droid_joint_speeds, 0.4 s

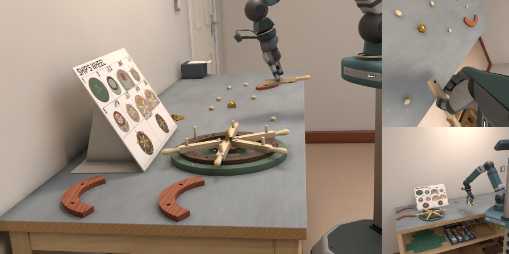R joints 5 19 115 67 114, 429 -9 122, -1 55 -83, -58 -68 -45, 5, tips 15 32 124, 16 60 125, 7 45 62. Torso joints 597. Base. Camera 1209 1491 417, -29 -92 -25, -95 32 -7

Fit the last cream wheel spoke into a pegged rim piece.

[-0.19, 0.16, -0.26, -0.27, -0.90, 1.00, 0.000, 0.000, 0.000, 0.000, 0.000, 0.000, 0.000, 0.000, 0.000, 0.000, 0.000, 0.000, 0.000]
